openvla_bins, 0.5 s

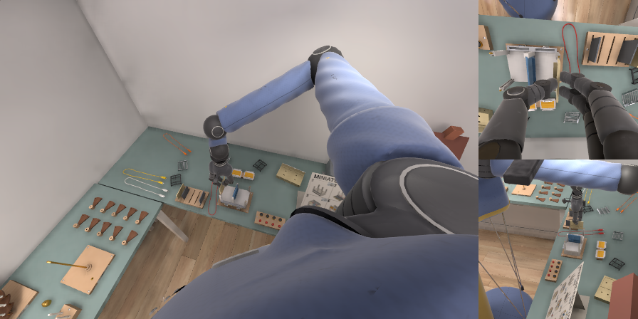R -89 117 887, -4 59 80, -96 -25 14, 0, tips 0 -11 176, 15 10 178, -15 10 178. Base. Camera 937, 0 -61 -79

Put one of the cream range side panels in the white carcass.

128 145 152 126 128 128 0 128 128 128 128 128 128 128 128 128 128 128 128
